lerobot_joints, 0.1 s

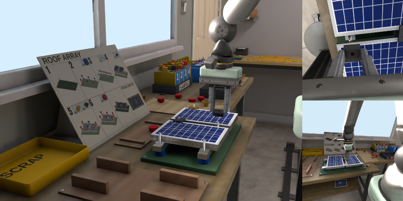R joints 28 18 -38 133 20 34 101, 204 -315 931, -1 0 -100, -3 -100 0, 30. Torso joints 532. Base. Camera 1119 -126 1197, -88 -39 -26, -40 91 -1
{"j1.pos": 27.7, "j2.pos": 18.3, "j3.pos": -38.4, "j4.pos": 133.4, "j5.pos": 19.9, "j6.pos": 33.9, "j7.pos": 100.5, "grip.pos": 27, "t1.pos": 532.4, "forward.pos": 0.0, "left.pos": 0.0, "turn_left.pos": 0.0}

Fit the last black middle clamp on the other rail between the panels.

{"j1.pos": 26.6, "j2.pos": 19.1, "j3.pos": -37.1, "j4.pos": 133.0, "j5.pos": 20.9, "j6.pos": 33.0, "j7.pos": 100.7, "grip.pos": 18, "t1.pos": 532.4, "forward.pos": -0.1, "left.pos": 0.0, "turn_left.pos": 0.0}
